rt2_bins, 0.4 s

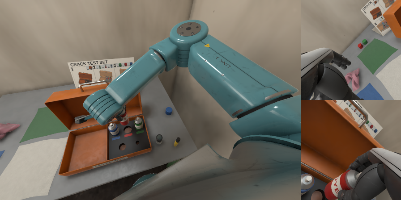R 417 -26 1016, 3 -2 -100, 93 -37 3, 37, tips 14 19 124, 22 71 125, 4 72 125. L 426 584 1192, 0 0 -100, -97 26 0, 96, tips 15 12 123, 21 -106 124, 4 -106 125. Base. Head -26 49. Camera 124 -33 1406, 60 -29 -75, -43 -90 0

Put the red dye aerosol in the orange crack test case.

0 128 129 91 129 128 127 196 129 128 128 128 128 128 128 128 128 128 128 128 128 128 128 0 128 128 128 128 128 128 128 128 128 128 128 128 128 128
